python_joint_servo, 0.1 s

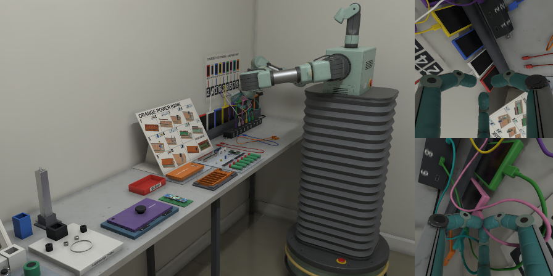R joints 65 16 -28 54 64 -108 46, 735 -256 179, 39 1 -92, 92 1 39, 3, tips 0 -12 131, 7 3 131, -8 5 132. L joints 80 37 -89 120 68 -103 119, 578 141 218, 71 1 -71, -71 -1 -71, 27, tips 0 21 133, 19 -11 132, -19 -11 133. Torso joints 385. Base. Camera -487 2041 679, 53 -80 -29, -84 -55 0
right.servo_j([1.133, 0.271, -0.489, 0.942, 1.117, -1.877, 0.799])
right.gripper.move(0.003)
right.move_thumb(0.000, -0.012, 0.131)
right.move_index(0.007, 0.003, 0.131)
right.move_middle(-0.008, 0.005, 0.132)
left.servo_j([1.396, 0.642, -1.560, 2.100, 1.179, -1.803, 2.068])
left.gripper.move(0.027)
left.move_thumb(0.000, 0.021, 0.133)
left.move_index(0.019, -0.011, 0.132)
left.move_middle(-0.019, -0.011, 0.133)
torso.move(0.385)
base.move(0.000, 0.000, 0.000)

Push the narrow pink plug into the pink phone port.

right.servo_j([1.129, 0.272, -0.491, 0.945, 1.114, -1.872, 0.798])
right.gripper.move(0.023)
right.move_thumb(0.000, -0.019, 0.133)
right.move_index(0.017, 0.010, 0.132)
right.move_middle(-0.018, 0.010, 0.133)
left.servo_j([1.396, 0.642, -1.560, 2.101, 1.179, -1.804, 2.069])
left.move_thumb(0.000, 0.020, 0.133)
